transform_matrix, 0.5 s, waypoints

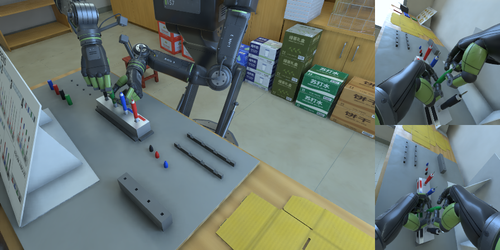R 508 -4 940, -5 -1 -100, 66 75 -4, 7, tips 17 31 107, 19 63 108, 6 44 73, -10 40 65, -22 39 59. L 510 -4 898, 88 -27 -39, -30 -96 0, 1, tips 18 -35 107, 19 -56 108, 6 -46 62, -10 -43 56, -22 -42 50. Base. Camera 917 565 1361, -62 -42 -66, -54 84 -3
right matrix: -0.747 0.663 -0.046 0.508 0.664 0.747 -0.006 -0.004 0.030 -0.035 -0.999 0.940; gripper: 0.007; thumb: 0.017 0.031 0.107; index: 0.019 0.063 0.108; middle: 0.006 0.044 0.073; ring: -0.010 0.040 0.065; little: -0.022 0.039 0.059
left matrix: 0.372 -0.296 0.880 0.510 -0.116 -0.955 -0.272 -0.004 0.921 -0.001 -0.390 0.898; gripper: 0.001; thumb: 0.018 -0.035 0.107; index: 0.019 -0.056 0.108; middle: 0.006 -0.046 0.062; ring: -0.010 -0.043 0.056; little: -0.022 -0.042 0.050
base: 0.000 0.000 0.000

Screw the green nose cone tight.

right matrix: -0.987 -0.157 -0.045 0.508 -0.157 0.988 0.001 -0.002 0.044 0.008 -0.999 0.941; thumb: 0.017 0.031 0.106; middle: 0.006 0.043 0.073; little: -0.021 0.039 0.059
left matrix: 0.374 -0.296 0.879 0.510 -0.117 -0.955 -0.272 -0.004 0.920 -0.001 -0.391 0.897; gripper: 0.000; thumb: 0.019 -0.044 0.102; index: 0.021 -0.046 0.101; middle: 0.006 -0.045 0.063; ring: -0.011 -0.043 0.056
